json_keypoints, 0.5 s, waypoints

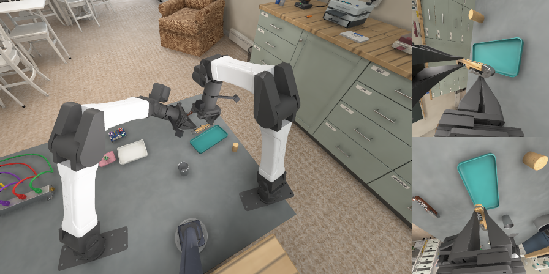R 386 -178 99, -12 28 -95, -95 -32 2, 15. L 384 -112 83, 0 -79 -61, -7 61 -79, 0. Camera -88 -21 638, 59 -17 -79, -28 -96 0
{"right": {"points": [400.1, -211.6, 213.8, 402.5, -172.3, 99.0, 369.0, -183.7, 99.9]}, "left": {"points": [384.2, -16.6, 156.1, 382.9, -105.9, 75.2, 384.3, -118.0, 91.1]}}

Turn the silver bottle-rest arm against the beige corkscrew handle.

{"right": {"points": [395.0, -213.1, 213.9, 388.2, -176.8, 99.1, 364.2, -185.0, 100.7]}, "left": {"points": [370.1, -20.6, 156.6, 371.7, -109.7, 75.6, 373.0, -121.9, 91.4]}}
